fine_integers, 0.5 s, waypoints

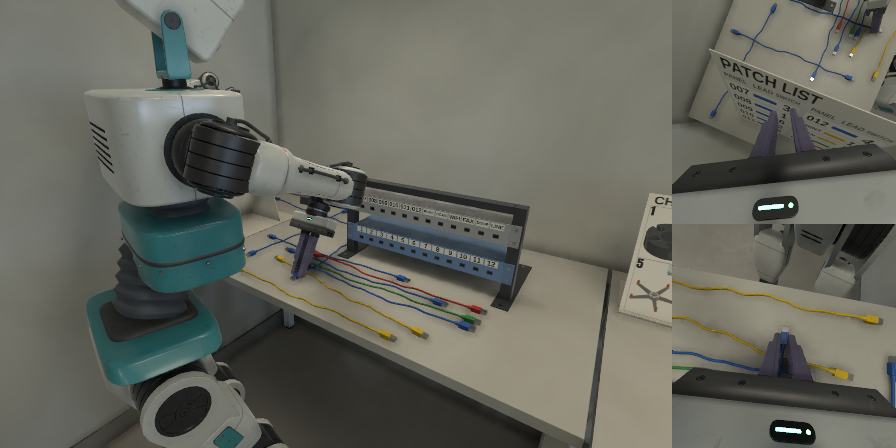R 348 49 16, -48 -15 -86, -29 96 0, 13. L 414 525 269, 24 -24 -94, -70 -71 0, 23. Base. Camera -152 -754 530, 58 73 -36, 78 -62 0
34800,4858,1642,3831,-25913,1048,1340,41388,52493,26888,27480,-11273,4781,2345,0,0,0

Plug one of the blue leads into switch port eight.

32693,4849,20692,8418,-25016,2250,0,41387,52492,26882,27480,-11272,4779,2346,-16,-2,-2
